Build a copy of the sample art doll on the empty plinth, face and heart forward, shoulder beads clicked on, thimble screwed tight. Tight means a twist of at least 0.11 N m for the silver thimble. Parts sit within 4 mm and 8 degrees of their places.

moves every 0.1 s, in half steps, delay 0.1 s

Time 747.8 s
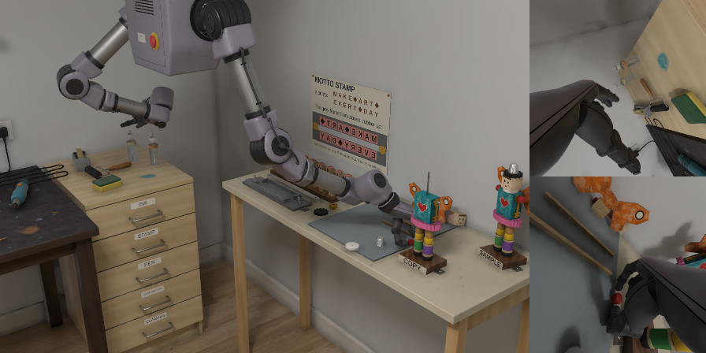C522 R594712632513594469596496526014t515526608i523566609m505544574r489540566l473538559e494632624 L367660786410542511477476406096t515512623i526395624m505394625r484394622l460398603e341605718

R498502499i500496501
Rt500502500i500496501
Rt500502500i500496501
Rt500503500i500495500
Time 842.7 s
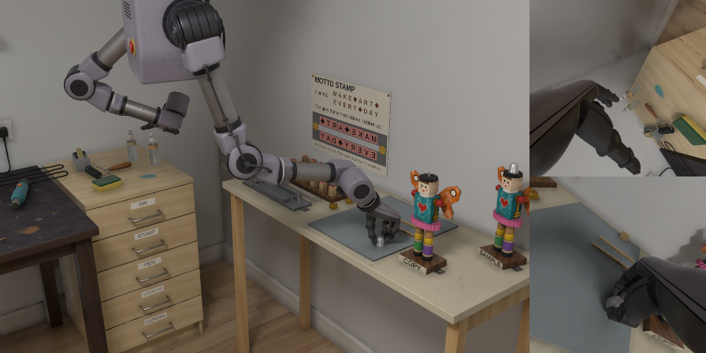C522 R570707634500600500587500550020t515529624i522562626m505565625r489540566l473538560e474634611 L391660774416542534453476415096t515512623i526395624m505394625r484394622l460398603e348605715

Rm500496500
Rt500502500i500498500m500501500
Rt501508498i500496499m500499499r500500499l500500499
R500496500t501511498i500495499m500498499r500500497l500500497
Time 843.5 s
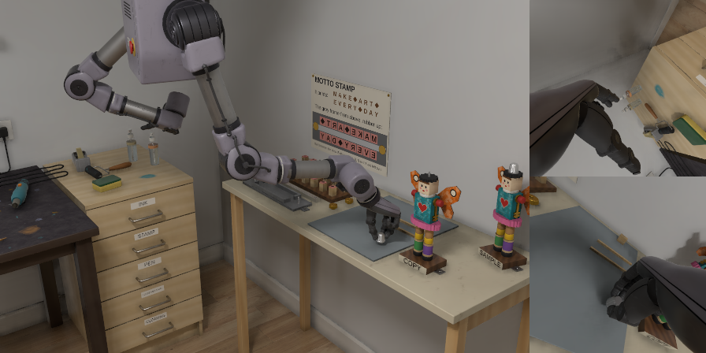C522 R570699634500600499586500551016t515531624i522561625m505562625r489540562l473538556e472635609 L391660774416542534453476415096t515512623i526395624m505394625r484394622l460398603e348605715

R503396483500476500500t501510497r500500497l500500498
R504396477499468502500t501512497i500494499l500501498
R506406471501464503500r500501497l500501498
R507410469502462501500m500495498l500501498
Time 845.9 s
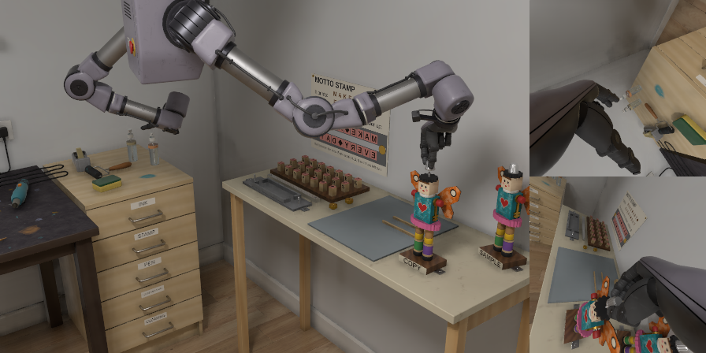C522 R594639609499600500502500600016t515530624i522559625m505562625r488543556l472540551e519602588 L391660774416542534453476415096t515512623i526395624m505394625r484394622l460398603e348605715

R500516500
R499518502
R500518500
hold
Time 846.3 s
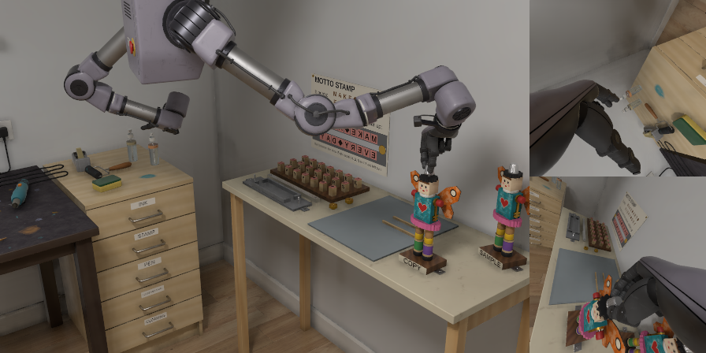C522 R594643609497600501502499600016t515530624i522560625m505562625r488543556l472540551e519601589 L391660774416542534453476415096t515512623i526395624m505394625r484394622l460398603e348605715

hold
Rt501508498i500494498m500496498
Rt501510498
R500502500500502500500t501512497i499493498m500495498
R500502500499508497500t501514496i499492497m500494498l500500499
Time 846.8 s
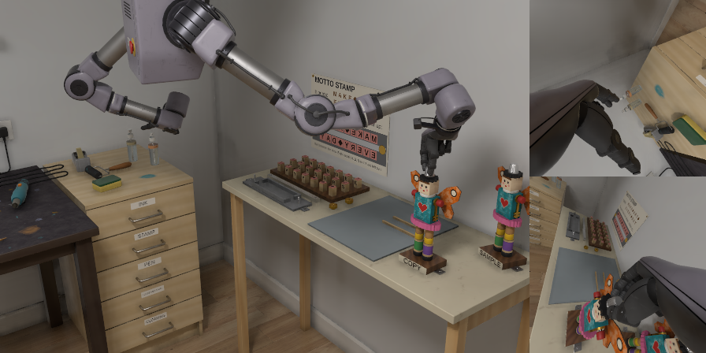C522 R594644609497600501502499600015t515530624i522559625m505562625r488543556l472540551e519601590 L391660774416542534453476415096t515512623i526395624m505394625r484394622l460398603e348605714

R500504500498518496500
R501504498498534496500
R501504498498552499500
R500504500500576500500
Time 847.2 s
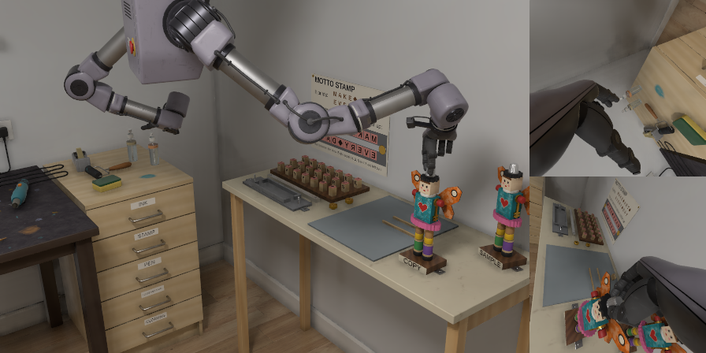C522 R595644609499600500525500597015t514531624i522559625m505562625r488543556l472540550e513607586 L391660774416542534453476415096t515512623i526395624m505394625r484394622l460398603e348605714

R500504500500596500500
R498504499500604500500
R499504502501606498500
R499504502501610498500
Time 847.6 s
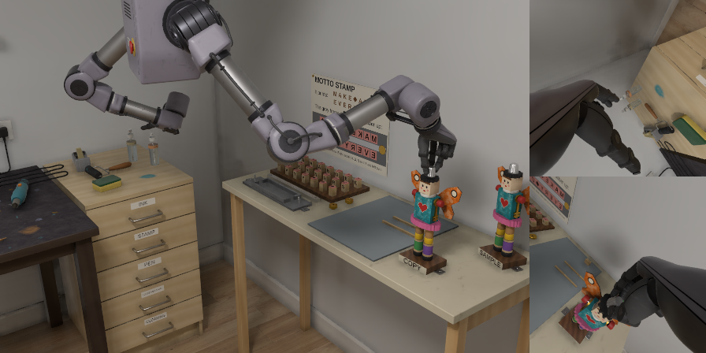C522 R595644609499600500576501565015t514531624i522559625m505562625r488543556l472540550e503616583 L391660774416542534453476415096t515512623i526395624m505394625r484394622l460398603e348605714

R500504500501608498500
R500504500498610499500
R500504500497608501500
R500504500497606501500
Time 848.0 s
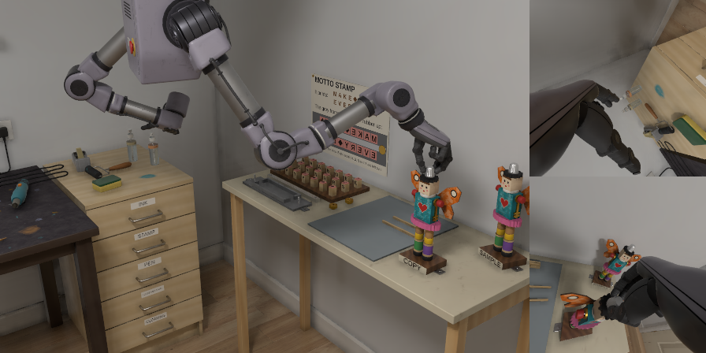C522 R595644609500600501600500493015t514531624i521559625m505562625r488543556l472540550e496624597 L391660774416542534453476415096t515512623i526395624m505394625r484394622l460398603e348605714

R500504500497608501500
R500504500498608499500
R500504500498608499500
R500504500499608502500t503514496
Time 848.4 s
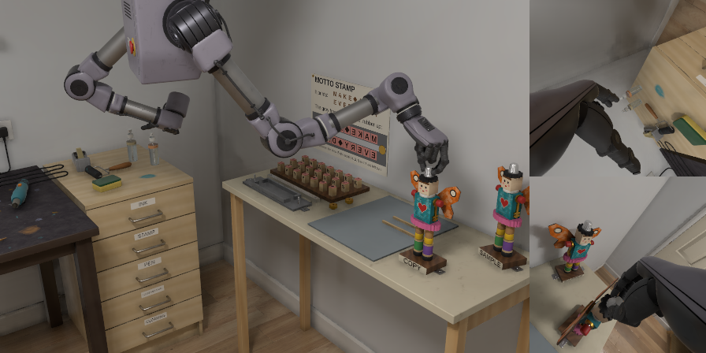C522 R596644609501600501567500425015t514531624i521559625m505562625r488543556l472540550e500622615 L391660774416542534453476415096t515512623i526395624m505394625r484394622l460398603e348605714

R500502500499608502500
R499502502499608502500
R497502501499604502500
R498502499499590502500
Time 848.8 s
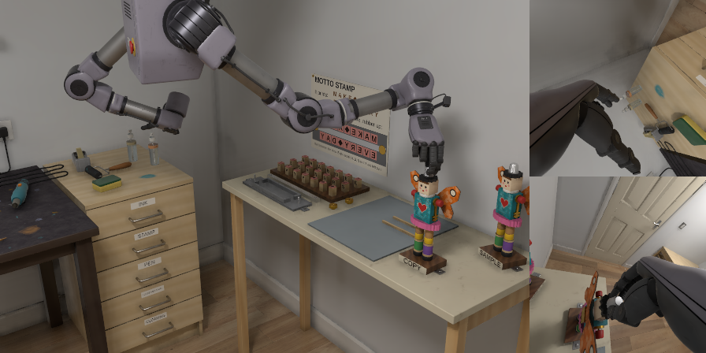C522 R596644609501600501497501400015t515531624i521559625m505562625r488543556l472540550e513609624 L391660774416542534453476415096t515512623i526395624m505394625r484394622l460398603e348605714

R497502498499568502500
R496502500499536502500
hold
R499502502500502500500t503512497i500494498m500495498
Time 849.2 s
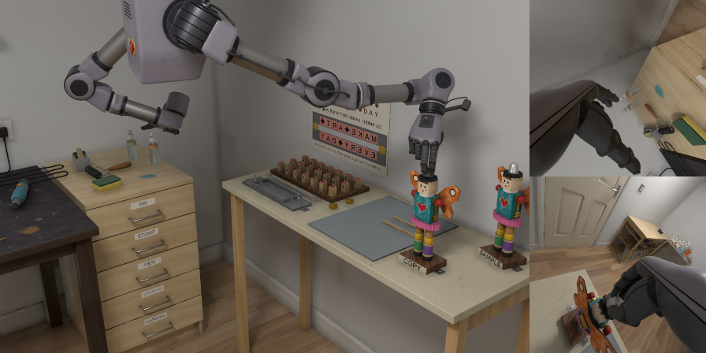C522 R595644608500600499457500410015t515531624i521559625m505562625r488543556l472540550e525593627 L391660774416542534453476415096t515512623i526395624m505394625r484394622l460398603e348605714

Rt503514496i499493498m500494498
hold
Rt501510497i500494498m500496498
Rt500503499i500498499m500499499
